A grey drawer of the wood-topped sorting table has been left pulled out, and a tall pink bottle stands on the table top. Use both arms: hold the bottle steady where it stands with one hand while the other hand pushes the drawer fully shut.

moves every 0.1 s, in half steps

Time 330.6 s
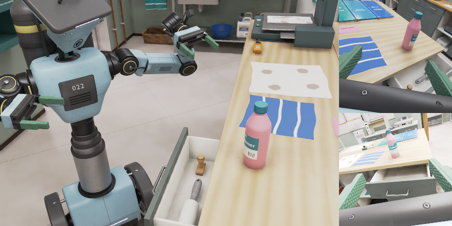C532 R412618442600507494494505400110e294653453 L528611532556529422418503443110e510658615

hold
R500504500 L500504500
R500516500e500516500 L500516500e500516500
R500532500e500534500 L500532500e500532500
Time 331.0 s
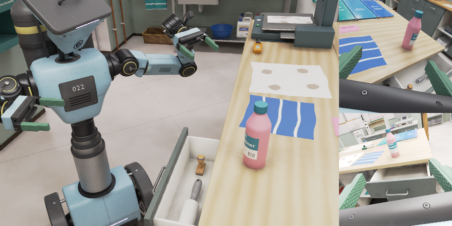C532 R412620442600507494494505400110e294654453 L528613532556529422418503443110e510660615

R500546500e498542501 L500546500e498546501
R500552500e495546503 L500552500e496554500
R500548500e497544502 L500548500e497548499
R500540500e500540500 L500540500e500540500
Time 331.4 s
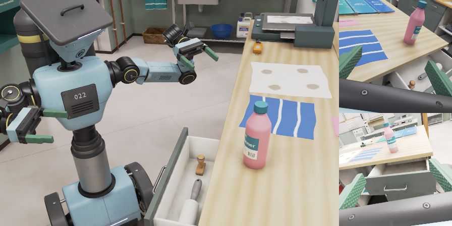C532 R412631442600507494494505400110e293664453 L528624532556529422418503443110e509671615

R500540500e500540500 L500540500e500538500
R500538500e502540499 L500538500e502538499
R500540500e502540499 L500540500e502540499
R500542500e500542500 L500540500e500540500
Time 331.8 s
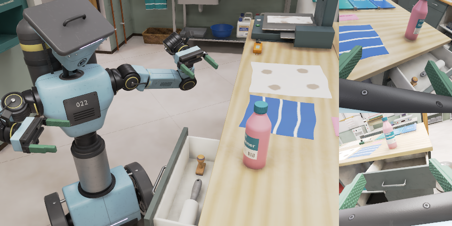C532 R412639442600507494494505400110e293673453 L528632532556529422418503443110e509679615

R500536500e502540499 L500536500e500536500
R500524500e504532495 L500524500e504524500
Re502516496
hold
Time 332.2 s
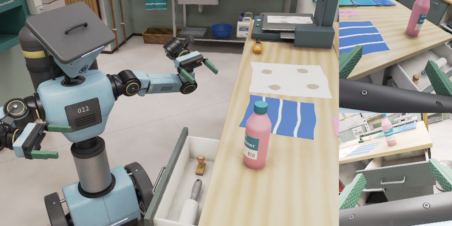C532 R412644442600507494494505400110e294679453 L528637532556529422418503443110e510685615

hold
hold
hold
R511512503501502502490 L502486492
R524526504500504504471 L506470480501498502500
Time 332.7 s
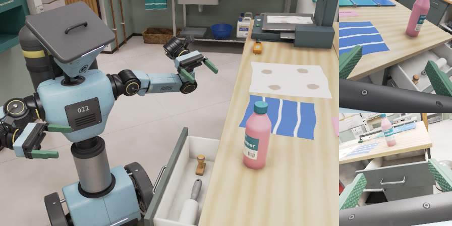C532 R413645443599508493493505400101e294679452 L528636532556529422418503443110e511683615

R539540506499504506500 L510454463502498503500
R550548509500506507471 L514446447502498503500
R559558513501508509500 L517444428502498503500
R564564512501510509467 L520448415503496505500
